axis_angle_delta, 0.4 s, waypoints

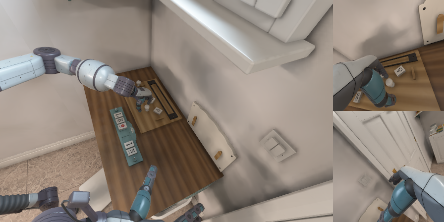R 679 -275 423, 80 46 -40, 46 -88 -10, 119, tips 21 -14 152, 30 130 154, 6 130 155. L 792 278 96, -1 0 -100, -88 -47 2, 38, tips 21 -18 153, 21 -98 155, 9 -54 92. Base. Camera 590 -336 855, 32 54 -78, 91 -41 9

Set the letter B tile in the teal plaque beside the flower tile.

right position: 0.0 0.0 0.0; thumb: 0.0 0.0 0.0
left position: 6.3 7.3 -1.0; rotation: 0.07 -0.04 1.00 11.0; gripper: 3.8; thumb: 0.0 0.0 0.0; index: 0.0 0.0 0.0; middle: 0.0 0.0 0.0
base: 0.0 0.0 0.0
